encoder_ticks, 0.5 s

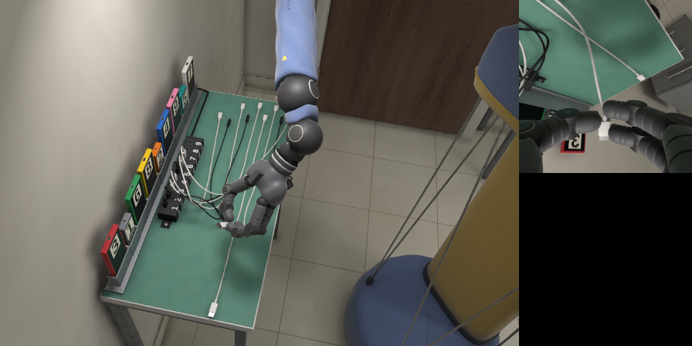R joints 47 58 -89 123 -6 -58 5, 682 -211 941, 69 12 -71, -9 99 9, 4, tips 0 -16 159, 15 6 160, -15 14 161. Torso joints 928. Base. Camera 896 324 1889, -28 -54 -79, -91 41 4
2580,2709,1037,3444,1978,1394,2104,4,0,-16,159,15,6,160,-15,14,161,928,0,0,2048

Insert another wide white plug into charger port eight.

2491,2748,1118,3440,2049,1436,2461,0,0,-10,156,15,1,157,-15,9,158,929,0,0,2048
